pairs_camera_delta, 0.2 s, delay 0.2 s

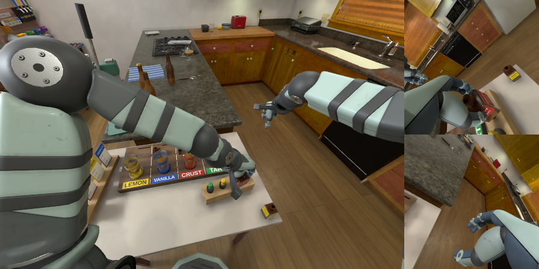R 258 -53 599, 0 70 71, 22 -70 68, 46, tips 12 10 104, 20 68 106, 6 68 106, -9 34 55. L 128 141 488, 0 70 71, -89 33 -32, 31, tips 12 -18 104, 20 -61 105, 5 -62 105, -8 -36 47. Base. Camera 641, 0 -70 -71

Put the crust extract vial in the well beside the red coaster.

R: position x=-1 y=+0 z=+0 rotation rx=+0.0 ry=+0.1 rz=+0.0 thumb thumb_x=+0 thumb_y=+0 thumb_z=+0 index index_x=+0 index_y=+1 index_z=+0 middle middle_x=+0 middle_y=+0 middle_z=+0 ring ring_x=+0 ring_y=+0 ring_z=+0 | L: position x=-75 y=-56 z=+52 rotation rx=-0.3 ry=+3.9 rz=+3.9 grip=-14 thumb thumb_x=+1 thumb_y=-21 thumb_z=-6 index index_x=-1 index_y=+10 index_z=-2 middle middle_x=-1 middle_y=+11 middle_z=-3 ring ring_x=+0 ring_y=+0 ring_z=+0 | base forward=+0 left=+0 turn_left=+0.0
